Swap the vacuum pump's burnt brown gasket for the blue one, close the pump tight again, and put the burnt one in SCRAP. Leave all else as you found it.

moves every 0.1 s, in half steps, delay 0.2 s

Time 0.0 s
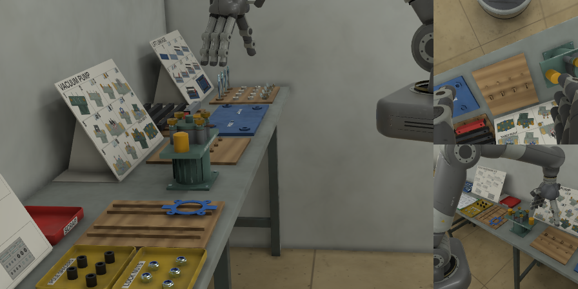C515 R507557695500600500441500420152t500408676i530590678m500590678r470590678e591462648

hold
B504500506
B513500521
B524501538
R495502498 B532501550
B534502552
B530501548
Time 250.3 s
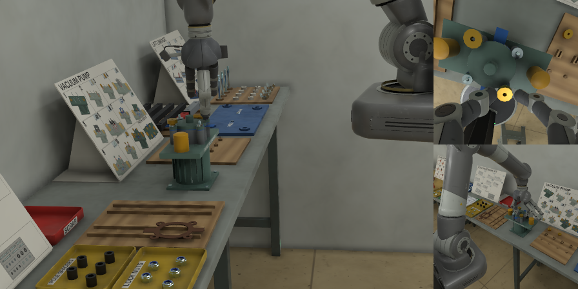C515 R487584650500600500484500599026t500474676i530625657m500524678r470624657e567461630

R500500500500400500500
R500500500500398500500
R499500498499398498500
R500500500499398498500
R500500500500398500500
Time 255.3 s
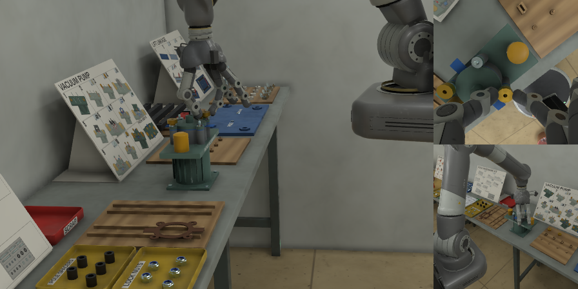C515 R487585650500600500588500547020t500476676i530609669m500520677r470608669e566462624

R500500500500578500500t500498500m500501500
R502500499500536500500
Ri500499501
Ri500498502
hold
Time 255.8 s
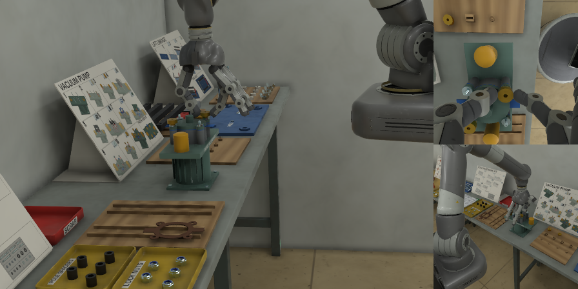C515 R487585650500600500596500474024t500475676i530609669m500522677r470608669e565463619

R500500500500476500500i500501500
R500498500500434500500
R501498502500406500500i500503498
R501498502500398500500i500507495r500506496
R500498500500398500500i500508494m500501500r500508495
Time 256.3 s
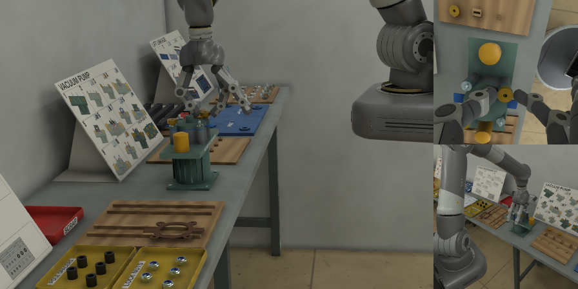C515 R487585650500600500600500497024t500474676i530608670m500522678r470608669e565462620

R500498500500398500500
R498498501500398500500i500505496r500505496
R498498501500398500500i500505496r500505496
R500498500500400500500i500505496r500505496
R501498502500400500500
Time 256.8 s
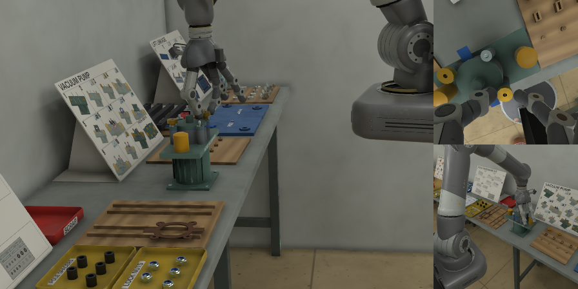C515 R487584650500600500556500583025t500474676i530617664m500523678r470616664e566461626

R499498503499398498500
R498498501499398498500i500502498r500503498
R499500498498400501500i500502498
R500500500498398501500
R500500500500398500500
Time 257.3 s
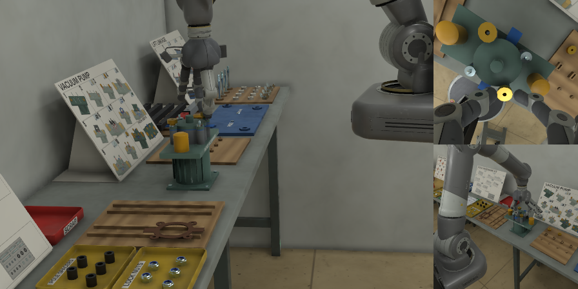C515 R487584650500600500462500592025t500474676i530621660m500523678r470622659e567461631

R500500500500400500500i500501499r500500499
R500500500500400500500i500501499r500501499
R500500500500398500500r500502498
R500500500500398500500r500505496
R500500500500400500500
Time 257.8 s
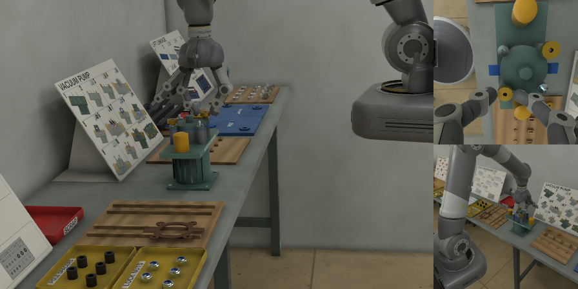C515 R487584650500600500402500518025t500474676i530623658m500523678r470621660e568461636

R500502500500400500500r500502498
R500502500500398500500
R502502499500398500500
R502502499500400500500
R502502499502398499500i500501500
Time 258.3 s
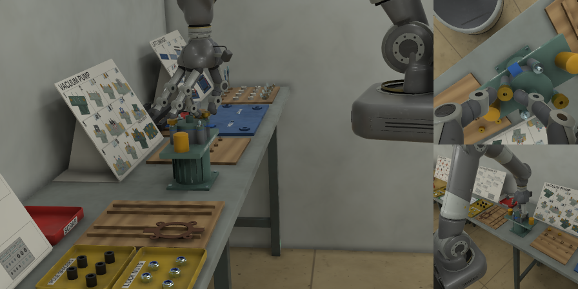C515 R487584650500600500431500427025t500474676i530624657m500523678r470625657e569461640

R500502500502398499500
R500502500500400500500
R501502502500400500500t500505500m500496501
R503500501500398500500
R502500499499408498500t500502500m500501500
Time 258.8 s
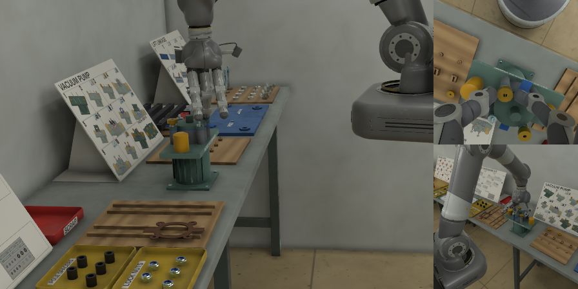C515 R487585650500600500523500403025t500474676i530624658m500523678r470625657e570461645

R500500500499448498500t500502499i500500499m500497498r500498502
R499500498500484500500t500503498i500497502m500496498r500494505
Rt500504498i500496504m500494498r500493506
Rt500504499i500497502r500493505
R500500500500512500500m500496499r500493505
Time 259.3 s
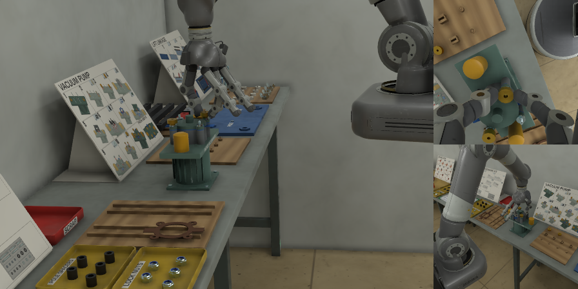C515 R487585650500600500577500436021t500476676i530620662m500521678r470623659e570462648

R500500500500550500500i500498501r500493505
R499498498500586500500i500494504r500493505
R499500498500600500500i500493505
R500500500500602500500
R500500500500602500500
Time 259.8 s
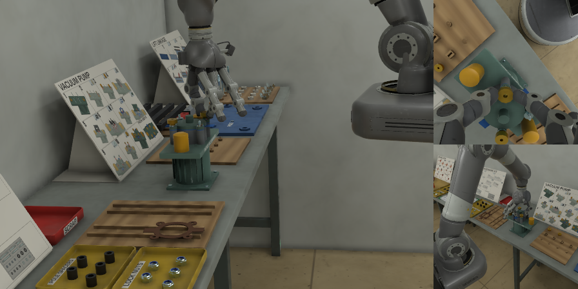C515 R487585650500600500549500413020t500477676i530615665m500520678r470612667e570462646

R500500500500602500500
R500500500500602500500
R500500500500602500500
R500500500500602500500
R498500501500602500500
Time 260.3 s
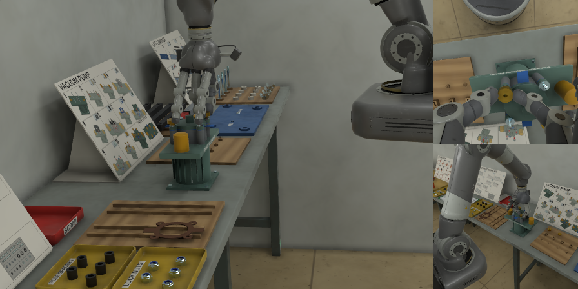C515 R487585650500600500454500411020t500477676i530609669m500520678r470609669e569461642

R498500501500602500500
R500498500500602500500i500499500m500496499r500499501
R500500500500600500500t500504499
R498500501502600499500
R498500501502602499500
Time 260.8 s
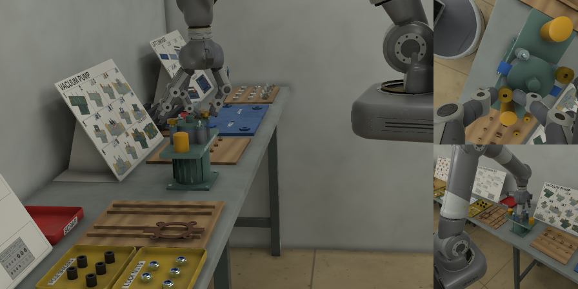C515 R487585650500600500400500491020t500477676i530609669m500520678r470609669e568461638

R500500500501602502500r500501499
R501500502501602502500
R501500502500602500500
R501500502500602500500r500499500e495500476
R501500502500602500500
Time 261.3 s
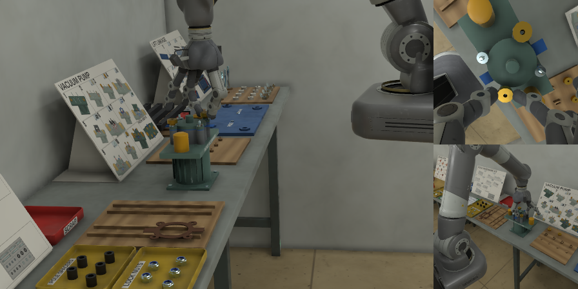C515 R487585650500600500438500578020t500476676i530608669m500520678r470609669e567461633

R500500500500602500500
R501500502500602500500
R501500502500600500500
R500500500502600499500
R500500500502602499500
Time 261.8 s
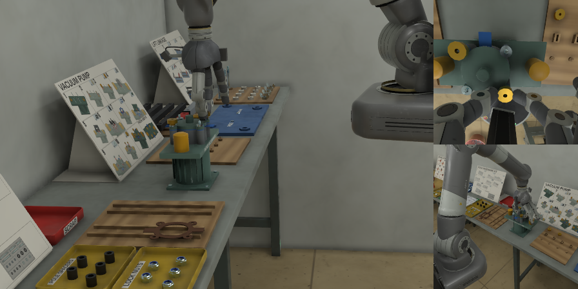C515 R487585650500600500532500595020t500476676i530608669m500520678r470608669e566461627

R500500500501602502500
R502500499501602502500t500504499m500496499
R502500499500604500500t500501499m500498499
R500500500500602500500t500499500m500501500
R500500500500568500500t500498500m500502500
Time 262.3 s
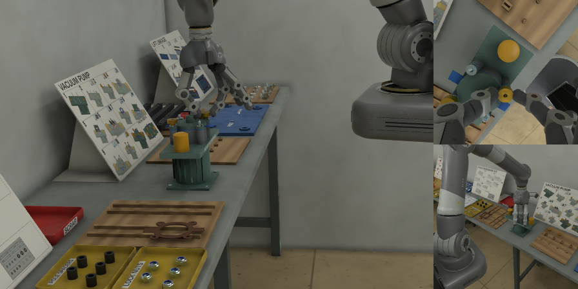C515 R487585650500600500597500525020t500477676i530608669m500520678r470608669e565462622

R502500499500526500500t500497500m500502500
Rt500498500
hold
R500500500500496500500
R498500501500462500500i500507495r500508495
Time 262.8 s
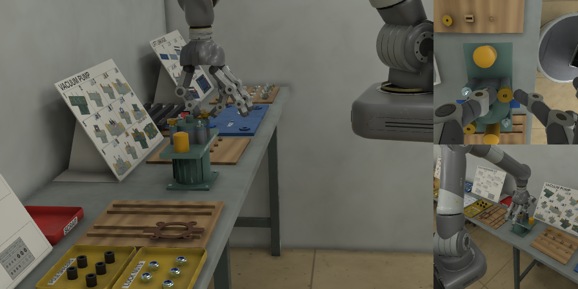C515 R487585650500600500596500473026t500474676i530608669m500523678r470608669e564463618

R499498503500418500500t500501500i500511492r500511492
R501498502500398500500i500513491r500512491
R500498500500396500500i500510493r500510493
R500498500500398500500i500506495
R500498500500400500500t500500499
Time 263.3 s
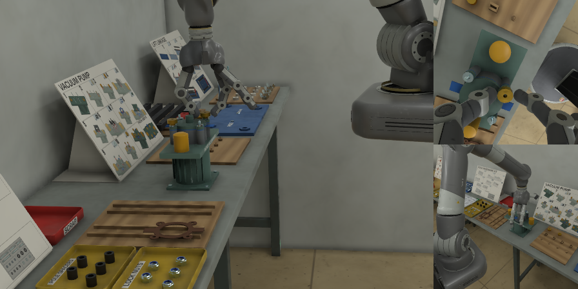C515 R487585650500600500597500525026t500474676i530618662m500523678r470617663e565462622

R502498499500398500500r500501499
R500498500500398500500i500501499
R498498501500400500500
R498498501500400500500
R500498500500398500500i500501500
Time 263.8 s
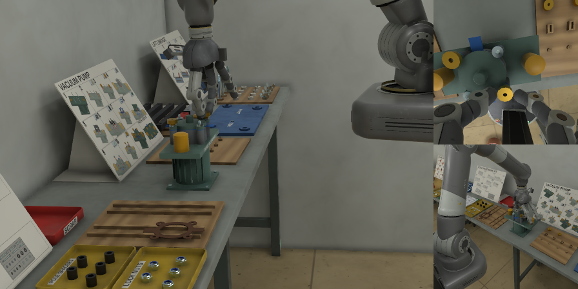C515 R487584650500600500531500595026t500474676i530623658m500523678r470624658e567461627

R500498500500398500500
R500500500499398498500
R500500500499398498500
R500500500500400500500
R500500500500400500500
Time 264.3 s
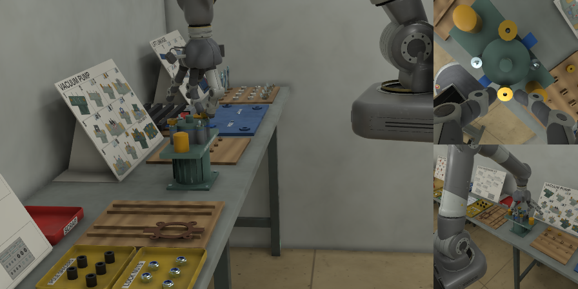C515 R487584650500600500438500578026t500474676i530625657m500523678r470624657e567461632

R500500500500398500500
R498500501500398500500r500501499
R500500500500398500500
R502502499500398500500
R502502499499400498500
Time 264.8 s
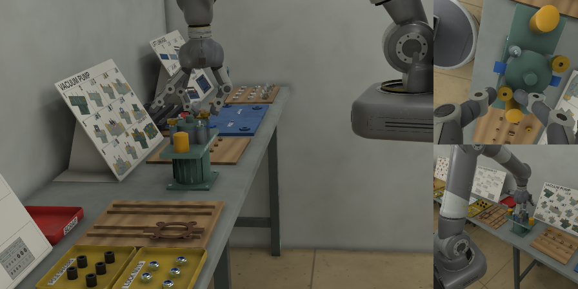C515 R487584650500600500400500490026t500474676i530625657m500523678r470624657e568461637

R500502500499400498500
R500502500500398500500
R500500500500398500500
R502500499500400500500
R500502500500400500500
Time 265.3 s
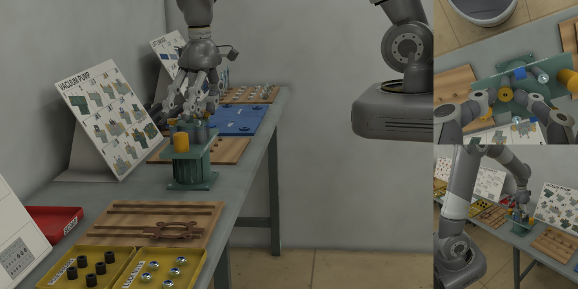C515 R487585650500600500454500411026t500474676i530625657m500523678r470625656e569461641

R500504500500398500500m500499500
R501502502500398500500t500504500m500495500
R503500501500398500500
R503500501500422500500t500504500m500500499
R500500500500466500500t500501500m500498499
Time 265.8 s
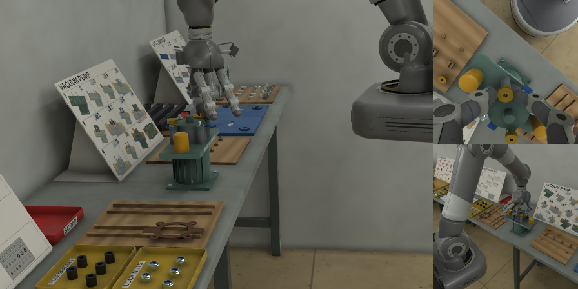C515 R487585650500600500549500413024t500474676i530625657m500522678r470625656e569462646

Rt500502499i500497502m500494498r500495504
R499500498500500500500i500495505r500493506
Ri500493506r500493506
Rt500503499i500492506r500493506
R500500500500524500500i500493505r500492506
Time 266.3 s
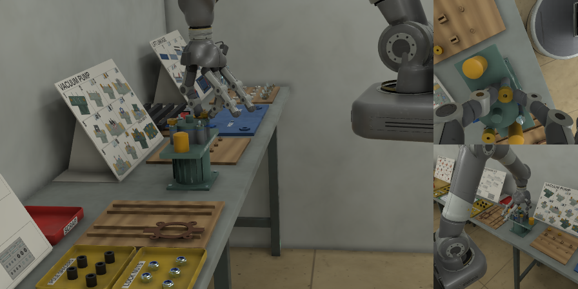C515 R487585650500600500577500436021t500476676i530622659m500520678r470621659e570462648

R500500500500566500500i500495504r500493505
R498500501500594500500i500494504
R498500501500600500500r500496503
R498500501500600500500i500498501
R500500500500602500500i500498501r500497502
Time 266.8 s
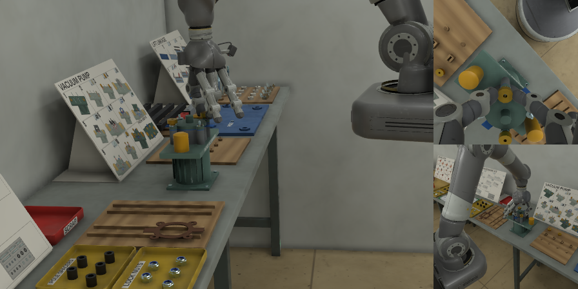C515 R487585650500600500542500409020t500476676i530613667m500520678r470611667e569462646

R500500500500600500500r500499500
R498500501500600500500
R498500501500600500500
R500500500500600500500
R501500502500600500500
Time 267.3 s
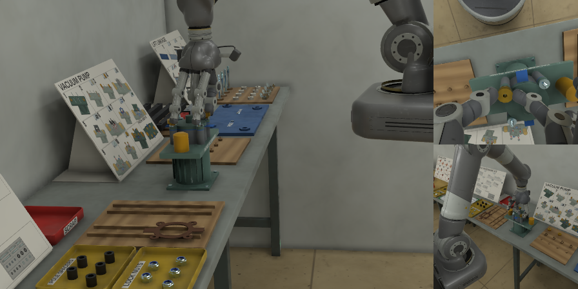C515 R487585650500600500448500414020t500476676i530608669m500520678r470608669e568461641

R500500500500602500500m500496499r500499501
R500500500500596500500
R501500502500560500500
R500500500500522500500
R500500500
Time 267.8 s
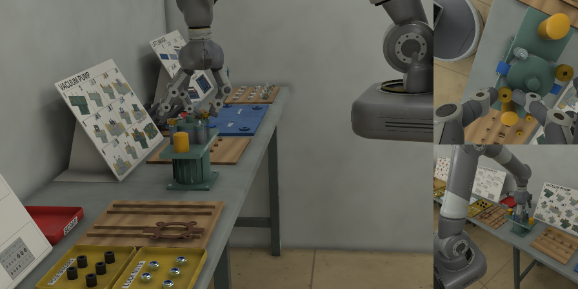C515 R487585650500600500400500494019t500476675i530608669m500519678r470609669e568461637

hold
R500500500500502500500t500504499m500494498
R500500500500536500500t500507498i500498501m500489496r500498501
R501500502500576500500t500510497i500494503m500485495r500495503
R501500502500594500500i500492505r500493504
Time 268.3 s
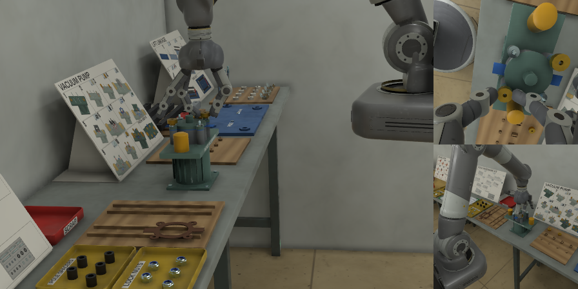C515 R487585650500600500400500505020t500476676i530608669m500519678r470608669e568461637

R500500500500596500500i500492504m500486495r500492504
R500500500500596500500i500493504r500493503
R501500502500594500500i500495502r500494503e497502475
R500500500500596500500
R500500500502596499500i500498501r500497501
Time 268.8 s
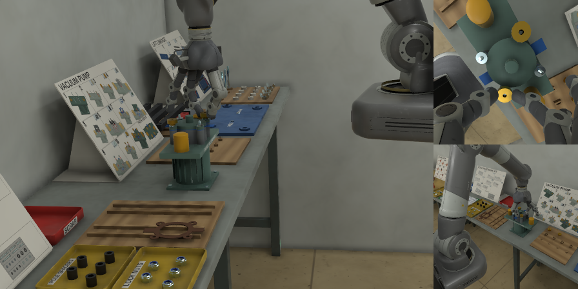C515 R487585650500600500438500578019t500476676i530599674m500518678r470599674e567461633

R500500500500596500500
R500500500500594500500
R500500500500596500500
R500500500500596500500
R500500500500596500500
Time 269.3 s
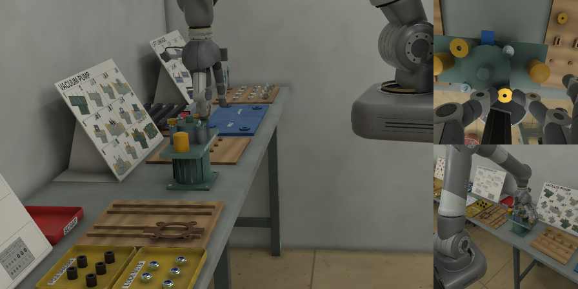C515 R487585650500600500526500597019t500476676i530596676m500519678r470595676e566462627

R500500500502596499500
R500500500502596499500
R500500500500598500500
R501502497500598500500
R501502493500592500500
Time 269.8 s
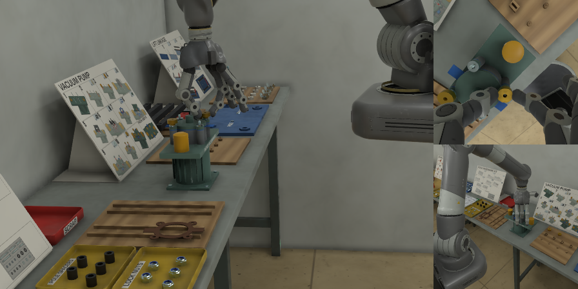C515 R487585650500600500593500537020t500476676i530595676m500520678r470595676e565462622

R499500494500558500500
R501500497500520500500
hold
hold
R500500500t500507498i500499500m500488496
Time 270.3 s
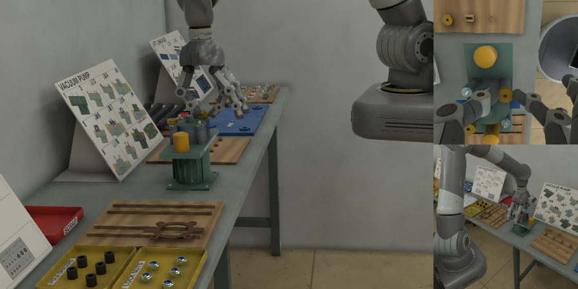C515 R487585650500600500597500474019t500477676i530595676m500520678r470595676e564463617

Rt500503499m500495498
Rt500499500i500501500m500501500
Rt500498500i500501500m500502500
Rt500498500m500502500
hold
R500498500t500497500i500502499m500503500r500502499
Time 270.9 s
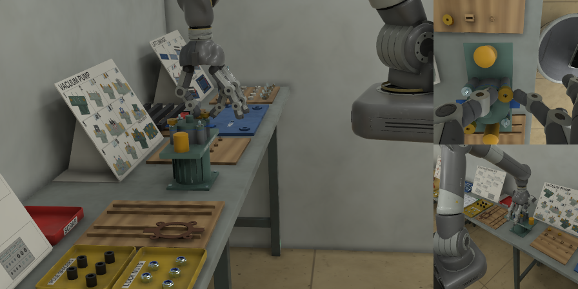C515 R487585650500600500597500474023t500475676i530596676m500521678r470595676e564463617

R501480502t500496500i500514492m500504500r500513493
R497460508500494500500t500497500i500518489r500520489
R483462537500468500500t500499500i500522486r500518490
R465480570500440500500i500516489r500516489
R455506586500426500500i500511492r500511492
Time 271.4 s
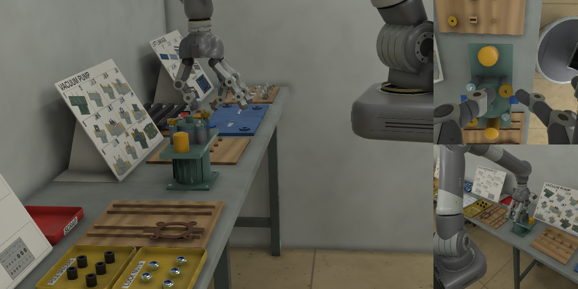C515 R486579652500600500598500479031t500471676i530609668m500526678r470609668e566462618

R453524585500424500500r500508493
R450546576500424500500i500503497r500504496
R447572566500428500500r500502498
R448588559501432502500i500502498
R449592556499432503500i500504496
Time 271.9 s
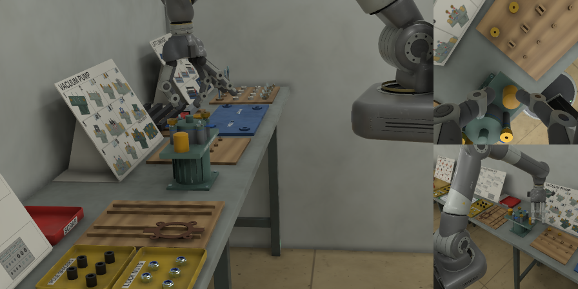C515 R474585673501600500588499548032t500471676i530623659m500526678r470623658e552470629

R449590556499434503500
R449590554500436504500i500504496
R456578546500444504500
R467558534501458502500
R480534519501474502500
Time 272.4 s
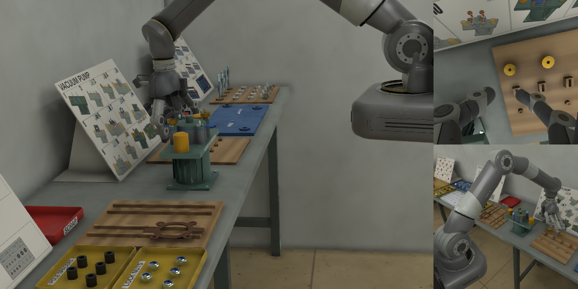C515 R460610689501600500541500591032t500471676i530622659m500526678r470625657e534489646

R492514506
hold
hold
R500502500501500502500t500501500i500503497m500498500
R500512500t500503500i500502498m500495499r500499501
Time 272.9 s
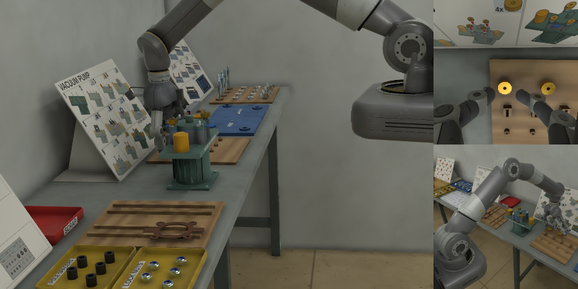C515 R456617693501600500526500597032t500471676i530622659m500526678r470625657e530497651

R500524500t500504499i500499501m500494498r500494505
R500528500t500501500i500505496m500500499r500501500
R500524500i500505496m500502500
R502514499m500503501
Ri500501499
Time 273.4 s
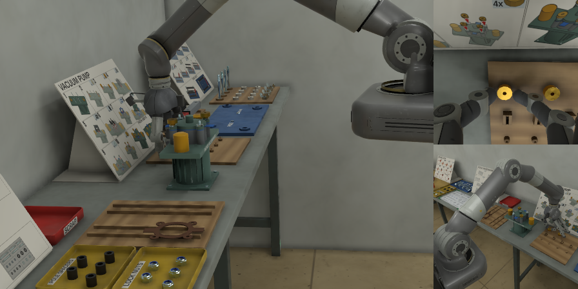C515 R456621693500600500526500597025t500474676i530622659m500522677r470622659e529499652

R500500500
Rt500504500m500497500
Rt500505500m500495500
hold
Rt500505500m500495500
Rt500502499i500499501m500497499r500499501
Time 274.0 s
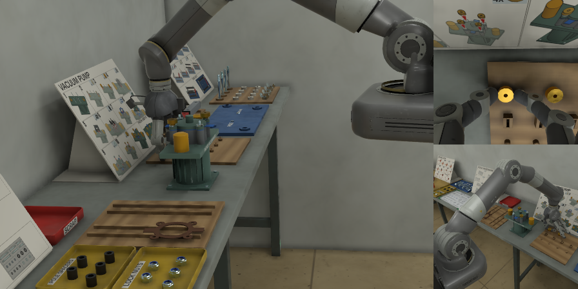C515 R456623693500600500526500597022t500476676i530625657m500522678r470625657e528500652

Rt500503499i500495504m500495498r500493506
Rt500504499i500494505m500493498
Ri500493506r500492506
Ri500492506r500492506
Rm500494498r500492506
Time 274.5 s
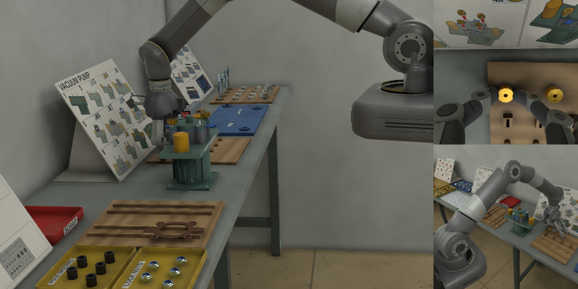C515 R456623693500600500526500597020t500477676i530620661m500521678r470619662e528500652

Ri500496503r500493505
R500496500i500496502
R501478497500494500500
R501454493500484500500
R503440479500450500500i500498501r500499501
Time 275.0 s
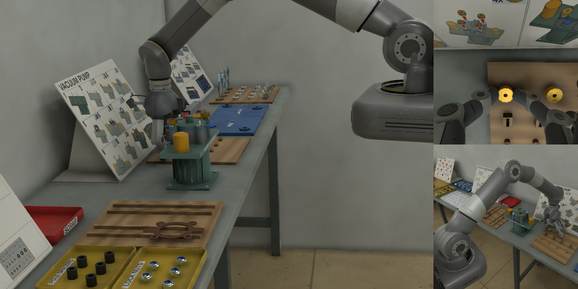C515 R456622693500600500525500597020t500477676i530611668m500520678r470609669e528499652

R507436463500414500500
R508436456499400498500
R507436454499398498500
R508438456499396498500
R508438456499396498500
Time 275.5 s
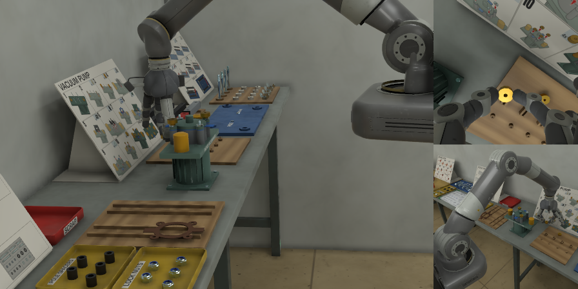C515 R457605684500600500459500591020t500477676i530608669m500520678r470608670e536488651

R507438454499398498500
R507436454499398498500
R509440455499398498500
R511444454500396500500
R516454455499396498500
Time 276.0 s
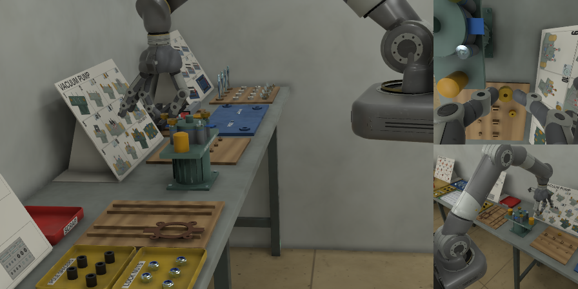C515 R460588672500600500401500514020t500477676i530608669m500520678r470608670e546478651

R521462452499398498500
R525474450499398498500
R529484450499396498500
R535496449500398500500
R539502448500398500500
